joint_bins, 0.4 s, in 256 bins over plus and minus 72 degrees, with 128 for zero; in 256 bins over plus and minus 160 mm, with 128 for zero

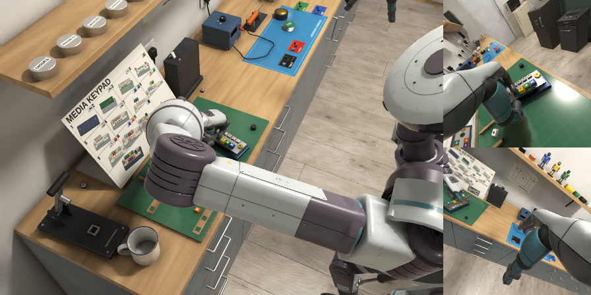R joints 102 132 -47 130 112 -70 12, 325 -561 405, 0 0 -100, 100 -9 0, 119, tips 21 -14 152, 30 130 154, 6 130 155. L joints 134 17 -129 92 -23 33 104, 668 -119 50, -1 -6 -100, 23 97 -6, 10, tips 24 -36 133, 26 -79 133, 8 -54 92. Torso joints 440. Camera 261 696 1097, 27 -58 -77, -90 -43 1

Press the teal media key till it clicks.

128 128 128 128 128 128 128 255 128 128 128 128 128 128 128 128 128 127 128 128 127 128 128 127 24 128 128 128 128 128 129 128 128 128 128
